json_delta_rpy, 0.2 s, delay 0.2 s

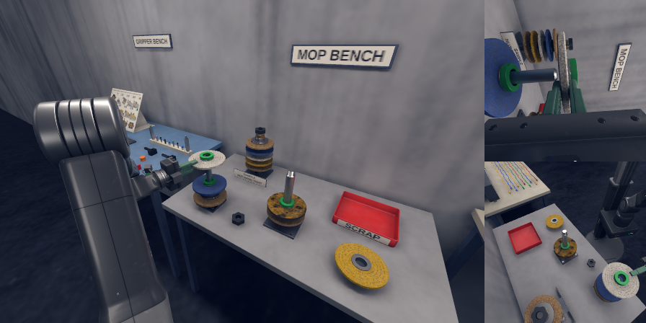R 565 -297 231, 16 -99 0, 0 0 100, 12. Camera -95 -53 633, 71 -51 -50, -58 -81 0

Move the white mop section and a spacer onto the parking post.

{"arm": {"position": {"x": -0.1, "y": 0.1, "z": -24.5}, "grip": 0.00}}
